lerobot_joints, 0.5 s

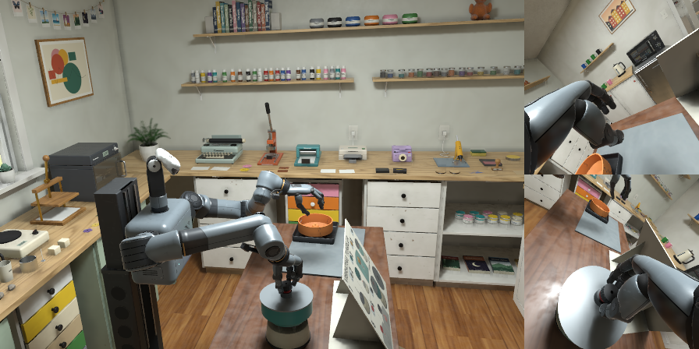R joints 121 93 -109 100 139 -64 -41, 550 -292 191, -1 0 -100, 47 88 0, 40, tips 17 19 123, 26 75 125, 6 75 124, -13 41 66. L joints 51 48 -28 122 19 -99 59, 618 184 245, 44 10 -89, -87 -20 -45, 44, tips 16 -17 123, 26 -77 125, 6 -77 125, -15 -77 121. Torso joints 543. Base. Camera 688 -1487 943, -15 94 -31, 99 15 -5
{"right_j1.pos": 120.9, "right_j2.pos": 93.3, "right_j3.pos": -108.6, "right_j4.pos": 100.3, "right_j5.pos": 138.6, "right_j6.pos": -64.2, "right_j7.pos": -41.3, "right_grip.pos": 41, "right_thumb_x.pos": 16.6, "right_thumb_y.pos": 18.6, "right_thumb_z.pos": 123.3, "right_index_x.pos": 26.1, "right_index_y.pos": 75.0, "right_index_z.pos": 124.6, "right_middle_x.pos": 5.6, "right_middle_y.pos": 74.6, "right_middle_z.pos": 124.5, "right_ring_x.pos": -13.1, "right_ring_y.pos": 40.6, "right_ring_z.pos": 66.3, "left_j1.pos": 51.3, "left_j2.pos": 47.6, "left_j3.pos": -27.7, "left_j4.pos": 121.9, "left_j5.pos": 18.8, "left_j6.pos": -99.1, "left_j7.pos": 58.7, "left_grip.pos": 45, "left_thumb_x.pos": 16.3, "left_thumb_y.pos": -17.1, "left_thumb_z.pos": 123.4, "left_index_x.pos": 26.3, "left_index_y.pos": -77.1, "left_index_z.pos": 124.6, "left_middle_x.pos": 5.6, "left_middle_y.pos": -77.4, "left_middle_z.pos": 124.7, "left_ring_x.pos": -15.3, "left_ring_y.pos": -77.4, "left_ring_z.pos": 121.1, "t1.pos": 543.3, "forward.pos": 0.0, "left.pos": 0.0, "turn_left.pos": 0.0}

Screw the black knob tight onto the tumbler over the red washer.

{"right_j1.pos": 107.3, "right_j2.pos": 73.2, "right_j3.pos": -95.0, "right_j4.pos": 72.3, "right_j5.pos": 150.3, "right_j6.pos": -101.4, "right_j7.pos": -94.9, "right_grip.pos": 42, "right_thumb_x.pos": 16.6, "right_thumb_y.pos": 18.0, "right_thumb_z.pos": 123.0, "right_index_x.pos": 25.7, "right_index_y.pos": 75.0, "right_index_z.pos": 124.6, "right_middle_x.pos": 5.6, "right_middle_y.pos": 73.9, "right_middle_z.pos": 124.5, "right_ring_x.pos": -13.4, "right_ring_y.pos": 40.7, "right_ring_z.pos": 65.8, "left_j1.pos": 51.3, "left_j2.pos": 47.6, "left_j3.pos": -27.6, "left_j4.pos": 122.0, "left_j5.pos": 18.8, "left_j6.pos": -99.2, "left_j7.pos": 58.7, "left_grip.pos": 46, "left_thumb_x.pos": 16.4, "left_thumb_y.pos": -17.1, "left_thumb_z.pos": 123.5, "left_index_x.pos": 26.7, "left_index_y.pos": -76.9, "left_index_z.pos": 125.2, "left_middle_x.pos": 5.6, "left_middle_y.pos": -77.4, "left_middle_z.pos": 124.6, "left_ring_x.pos": -15.4, "left_ring_y.pos": -77.2, "left_ring_z.pos": 121.1, "t1.pos": 543.3, "forward.pos": 0.0, "left.pos": 0.0, "turn_left.pos": 0.0}
